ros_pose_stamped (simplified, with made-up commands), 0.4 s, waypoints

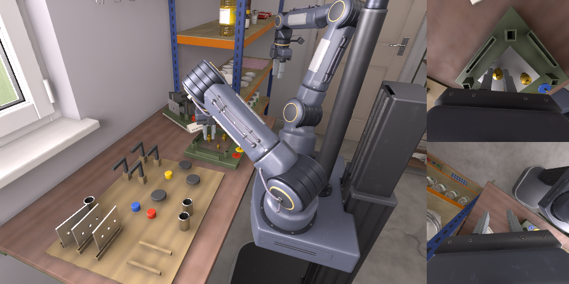R 191 -484 1113, 0 0 -100, -58 82 0, 40. L 411 -164 914, 0 0 -100, -85 -52 0, 22. Base. Camera 111 713 1482, 26 -80 -54, -95 -31 2
right_pose: {position: {x: 0.1908, y: -0.4844, z: 1.1133}, orientation: {x: -0.303, y: 0.953, z: 0.001, w: 0.000}}
right_gripper: {position: 0.0399}
left_pose: {position: {x: 0.4108, y: -0.1639, z: 0.9140}, orientation: {x: 0.872, y: -0.490, z: 0.000, w: 0.002}}
left_gripper: {position: 0.0220}
base: {forward: 0.0000, left: 0.0000, turn_left: 0.000}

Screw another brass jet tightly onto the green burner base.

right_pose: {position: {x: 0.1905, y: -0.4842, z: 1.1135}, orientation: {x: -0.307, y: 0.952, z: 0.001, w: 0.000}}
left_pose: {position: {x: 0.4108, y: -0.1633, z: 0.9142}, orientation: {x: 0.910, y: -0.416, z: 0.002, w: -0.001}}
left_gripper: {position: 0.0370}
base: {forward: 0.0000, left: 0.0001, turn_left: 0.000}
